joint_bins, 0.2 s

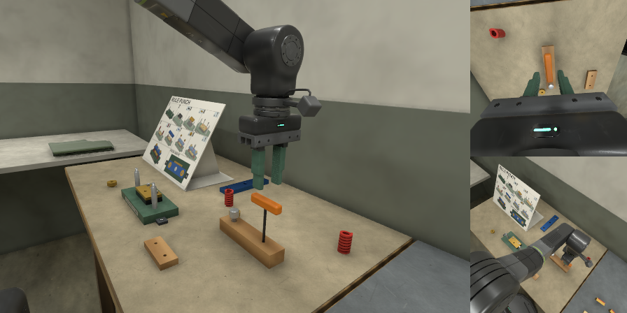R joints -16 36 79 0 65 93, 575 77 163, 0 0 -100, -97 -23 0, 36. Torso joints 485. Base. Camera 330 -331 342, 38 88 -28, 92 -39 2

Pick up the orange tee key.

128 134 132 128 118 128 83 128 128 128 128
